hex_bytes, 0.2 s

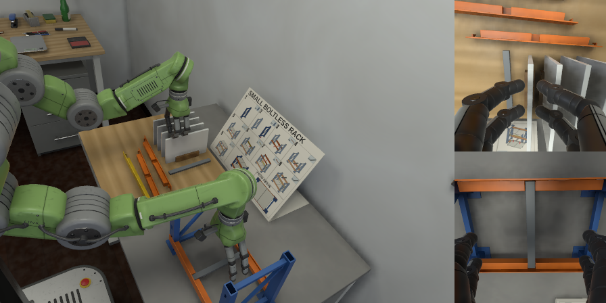R 91 752 460, 2 100 1, -53 1 85, 126, tips 19 -74 147, 18 74 147, -18 74 147, -18 -74 147. L -88 716 903, -1 100 1, -52 -1 86, 14, tips 18 15 147, 18 -15 147, -18 -14 147, -18 15 146. Base. Camera 872, 9 65 75, 99 -13 0

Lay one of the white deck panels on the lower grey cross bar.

8008008008008008000008008008008008008008008008008008008007FC7FA8AA80D8067F1E2E800800800800800800800800800800800800800800800
